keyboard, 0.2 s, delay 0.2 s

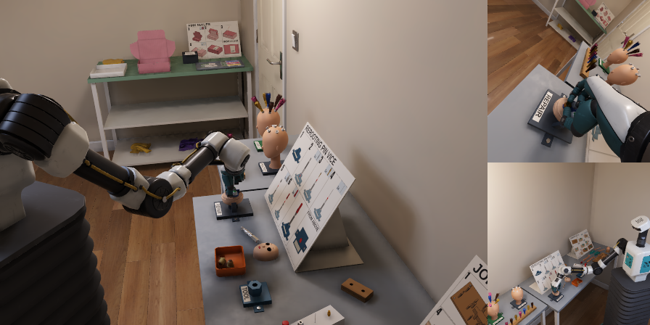R -76 713 1286, 0 100 6, -16 -6 99, 3, tips 19 33 106, 18 59 109, 7 45 69, -10 41 62, -21 40 56. Base. Camera 778, -2 42 91, 100 4 0

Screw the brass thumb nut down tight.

> z3 thumb -8 2 0 index 8 -2 0
